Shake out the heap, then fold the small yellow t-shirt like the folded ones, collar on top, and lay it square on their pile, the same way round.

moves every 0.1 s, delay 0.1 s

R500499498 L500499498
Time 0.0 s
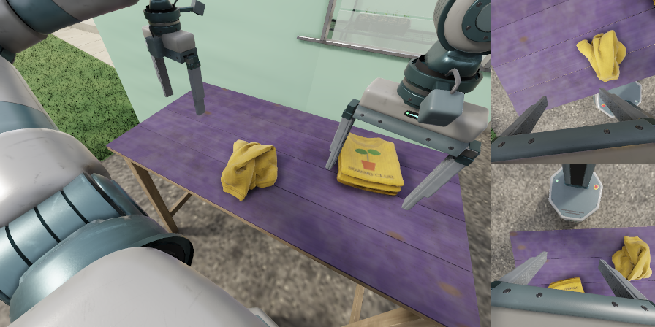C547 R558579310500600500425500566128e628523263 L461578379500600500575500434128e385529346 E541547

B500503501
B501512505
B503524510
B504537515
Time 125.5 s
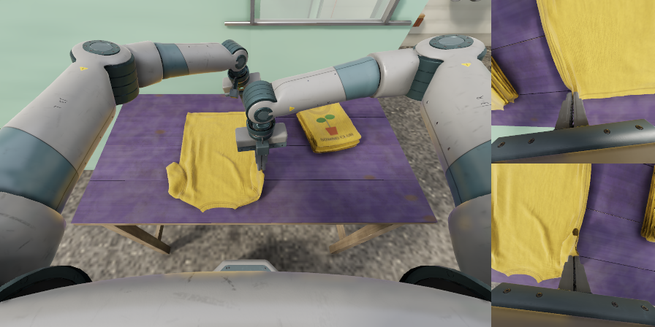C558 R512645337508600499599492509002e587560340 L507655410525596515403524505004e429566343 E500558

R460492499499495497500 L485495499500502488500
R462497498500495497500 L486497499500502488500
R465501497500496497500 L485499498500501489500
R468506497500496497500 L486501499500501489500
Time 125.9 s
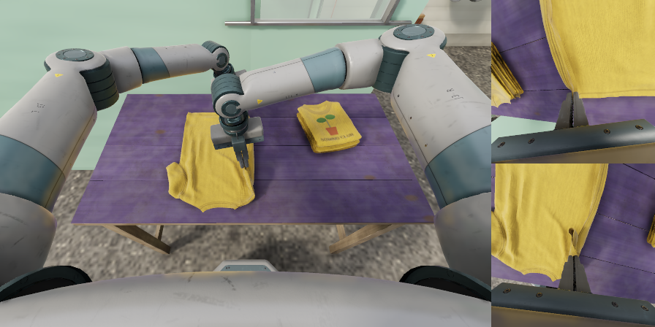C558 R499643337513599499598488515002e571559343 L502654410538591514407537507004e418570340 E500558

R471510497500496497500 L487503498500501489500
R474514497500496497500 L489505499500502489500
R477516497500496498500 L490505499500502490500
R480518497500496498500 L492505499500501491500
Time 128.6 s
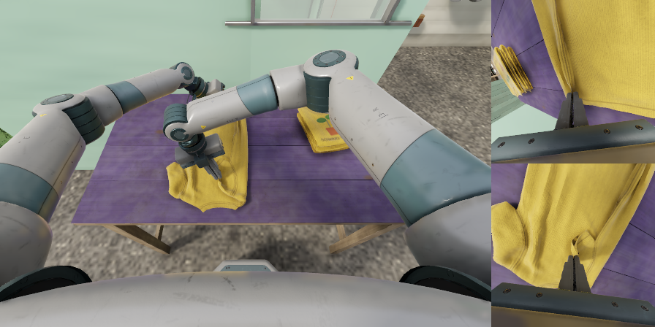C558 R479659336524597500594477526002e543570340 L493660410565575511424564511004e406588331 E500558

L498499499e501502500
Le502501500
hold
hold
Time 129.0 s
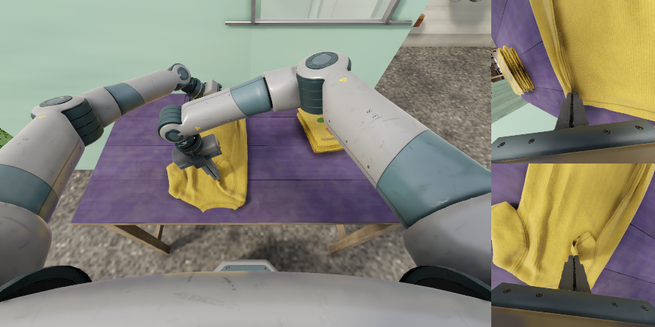C558 R478659336526597500593475526002e542570340 L492660410567573511426567511004e406588331 E500558

hold
R500499499500500500522 L501498499500500500517
R499498499 L500496499
R498497499500500500506 L498493499500500500513
R497496499 L497494499
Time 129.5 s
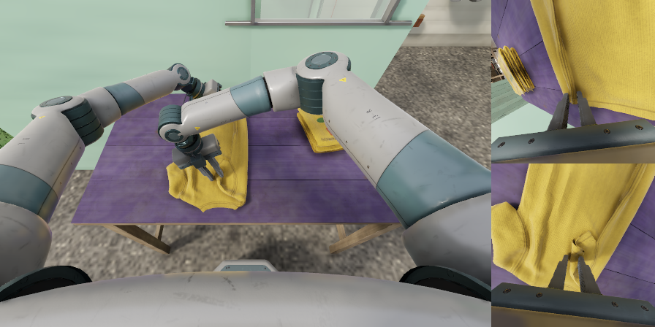C558 R478659336526597500593475526024e542570340 L492659410568573511426567511021e406587331 E500558

R497496499 L497494499
R496495499500501502500 L495495498500499502500
R495493499501501504504 L491494498500499505505
R493488499501502506500 L484490498501499507500
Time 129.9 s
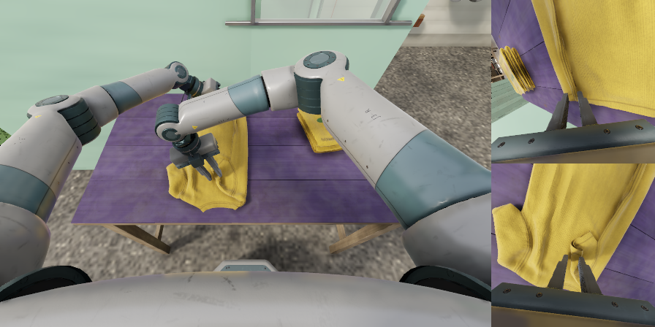C558 R477658336525597499594476525030e542569340 L490658410567574511426566511027e403585331 E500558

R491484498501502507500 L479486497500499508500
R490478498500503508500 L474480495500499509500
R491474497500503508500 L472475493500499509503
R493470497500503509500 L470471491500498510500e479468499
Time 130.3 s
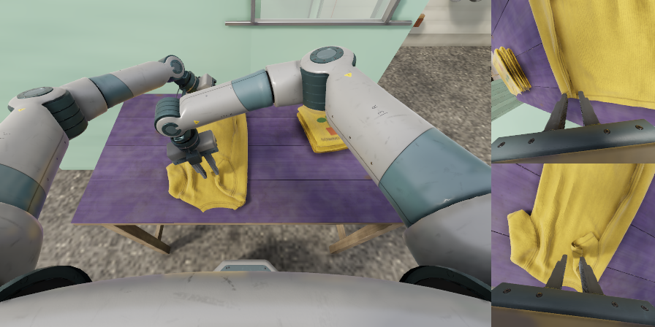C558 R474654336518598500596482523030e544567341 L484654409560579512420560510027e399580331 E500558

R495468497500503509503 L471468490500498510500e480465499
R496468497500503509500 L473466489500499510500
R498469497500502508500 L475467489500499509500
R499472498500502507500 L478470489499499508500
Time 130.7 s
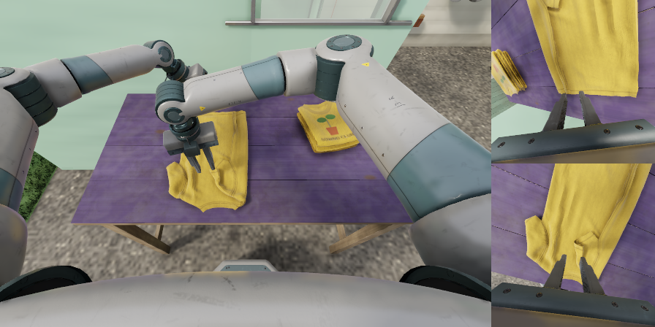C558 R471642335506600500598494519033e551561343 L472642406549586514413549508030e389566329 E500558

R500475498500502506500 L482474490499499507500
R500481498 L487479492
R501486498 L492484493
R501492498 L496490496
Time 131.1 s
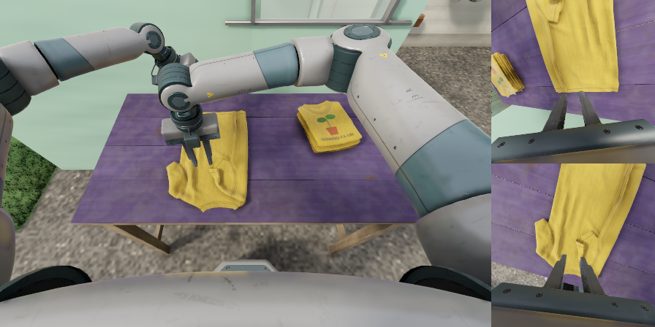C558 R471634335500600500599500517033e555558343 L466634403543589514410542507030e385560327 E500558

hold
hold
hold
hold
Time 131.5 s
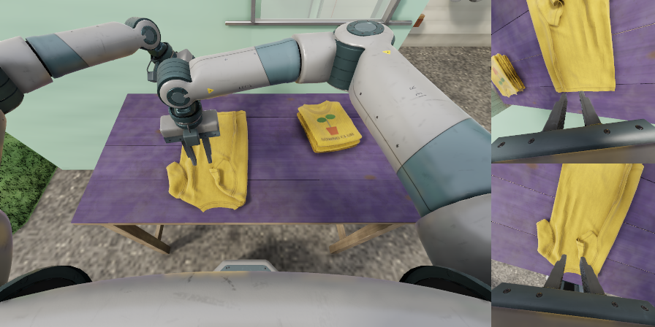C558 R471633335500600500599500517033e555557343 L465632403543589514410542507030e385559327 E500558

L501499498 B500503500
B500514500
R500499499 B500528499
B500542499
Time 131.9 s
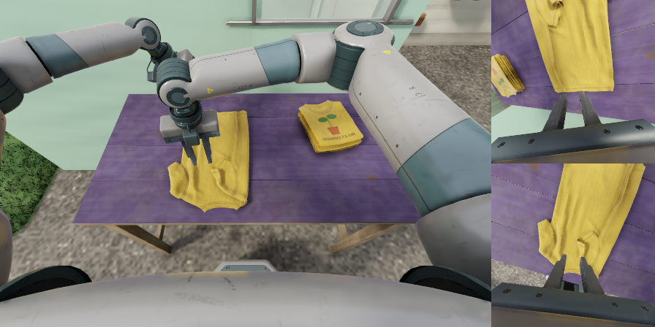C558 R470632335499600500599501517033e552558343 L464632403542590514409542507030e382559327 E500558

B500552500
B500558500
B500557499
B500552499
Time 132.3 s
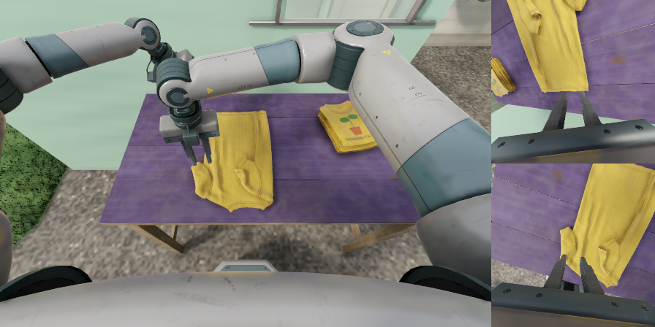C558 R471633335500600500599500517033e555557343 L465632403543589514410542507030e385559327 E500558

B500543500
B500531500
B500516500
hold
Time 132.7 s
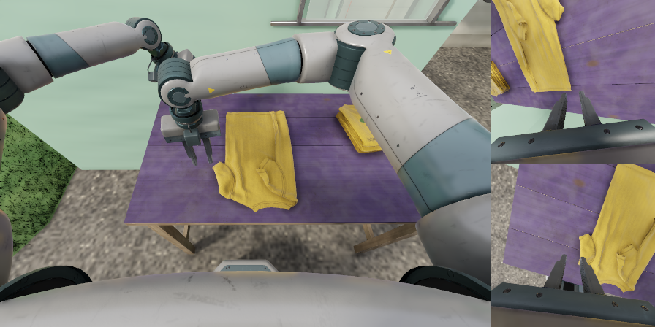C558 R472633335501600500599499517033e557557343 L466632403543589514410543507030e387559327 E500558

hold
hold
hold
hold
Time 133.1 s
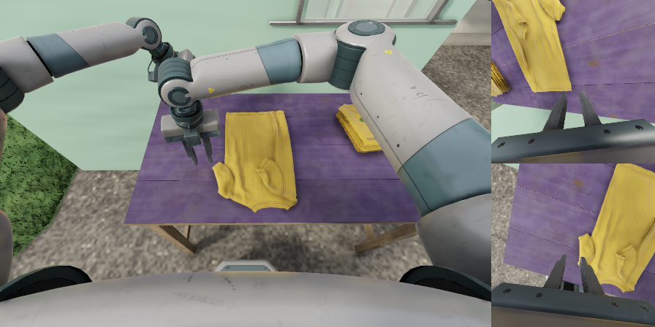C558 R470633335500600500599500517033e554557343 L465632403543589514410542507030e384559327 E500558

hold
hold
hold
hold
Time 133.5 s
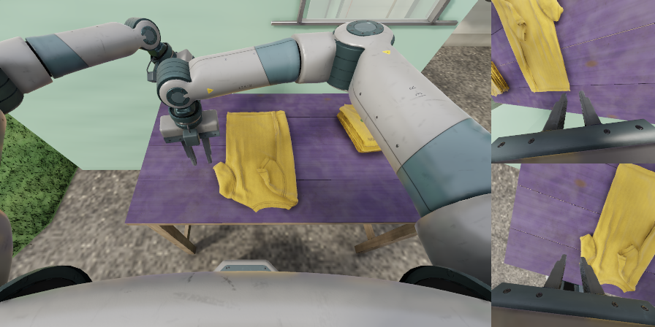C558 R471633335500600500599500517033e555557343 L465632403543589514410542507030e385559327 E500558

hold
hold
R501499499500500500495 L500499499500500500503
R504499500 L498499498500500501500
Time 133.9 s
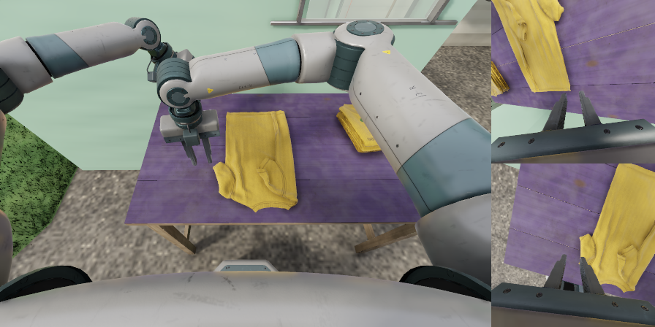C558 R471633335500600500599500517028e555557343 L465632403543589514410542507033e384559327 E500558

R508498500501501500500 L495498497499500502500
R511498501 L491498496499500503500
R514497502502501500500 L488498495499500503500
R518497504501501500500 L485498493499500504500
